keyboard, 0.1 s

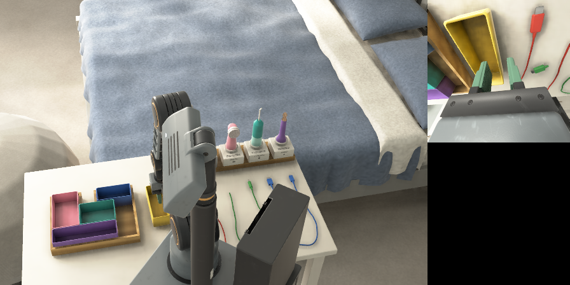R -128 1463 1229, 0 100 0, 97 0 25, 32. Base. Camera 2334, 2 70 72, 100 -3 0

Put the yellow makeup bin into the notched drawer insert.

> f6
